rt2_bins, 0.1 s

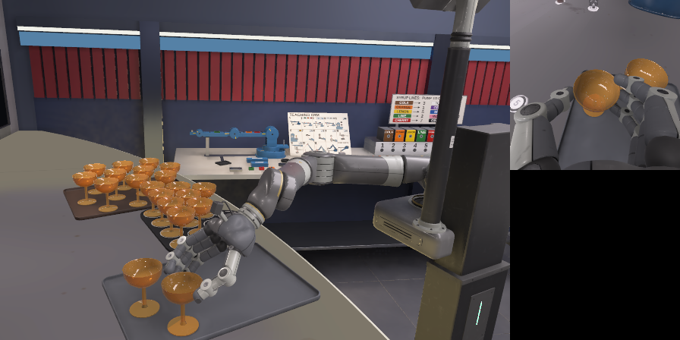R -59 871 106, -16 80 -57, 98 19 0, 75, tips 0 -47 176, 30 41 178, 0 51 178, -30 40 178. Base. Camera -777 1115 575, 84 -45 -29, -46 -88 3

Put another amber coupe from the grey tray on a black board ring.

0 127 128 129 128 128 128 156 128 128 128 128 128 128 128 128 128 128 129 128 128 128 128
